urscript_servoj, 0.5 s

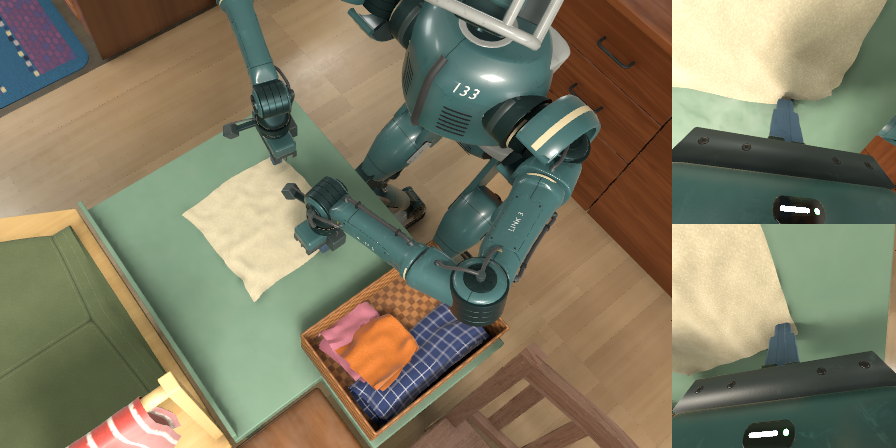R joints 106 46 -117 123 -89 71 84, 368 -171 13, 0 1 -100, -17 -99 -1, 0. L joints 96 24 -104 105 92 -77 -9, 407 50 13, 0 -1 -100, -100 -1 0, 0. Torso joints 247. Base. Camera 734 437 1212, -28 -31 -91, -79 61 4
servoj([1.8568, 0.8025, -2.0472, 2.1496, -1.5489, 1.2339, 1.4675]) # right
rq_move(255) # right
servoj([1.6690, 0.4190, -1.8160, 1.8365, 1.6116, -1.3424, -0.1627]) # left
rq_move(255) # left
set_torso([0.247])
set_base([0.000, 0.000, 0.0000])

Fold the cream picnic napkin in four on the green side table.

servoj([1.8520, 0.8017, -2.0510, 2.1476, -1.5516, 1.2320, 1.4669]) # right
rq_move(254) # right
servoj([1.6673, 0.4445, -1.8228, 1.8603, 1.6052, -1.3429, -0.1639]) # left
set_base([0.000, 0.000, 0.0001])
